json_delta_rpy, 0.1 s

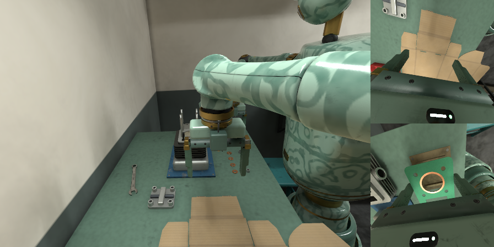R 346 -216 63, -1 0 -100, -99 -15 1, 99. L 397 299 183, 0 -1 -100, -99 -15 0, 110. Base. Camera 380 678 458, 20 -90 -38, -98 -19 -6

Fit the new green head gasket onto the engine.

{"right": {"position": {"x": 8.4, "y": 9.5, "z": 18.6}, "grip": 0.81}}
